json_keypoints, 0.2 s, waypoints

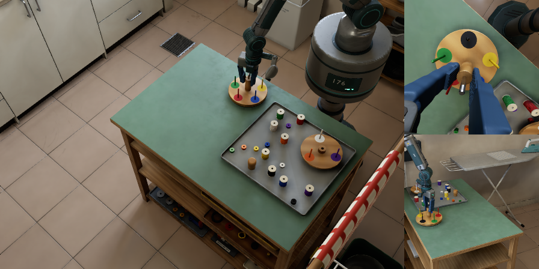R 276 -393 902, 0 1 -100, 11 99 1, 26. Base. Camera 1568 -211 2331, -55 -18 -81, -26 96 -4
{"arm": {"points": [276.0, -394.2, 1022.3, 273.1, -416.3, 902.2, 278.1, -370.5, 902.4]}, "base": [0.0, 0.0, 0.000]}

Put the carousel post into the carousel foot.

{"arm": {"points": [280.5, -395.9, 1021.0, 270.8, -411.6, 900.9, 289.8, -379.3, 901.0]}}
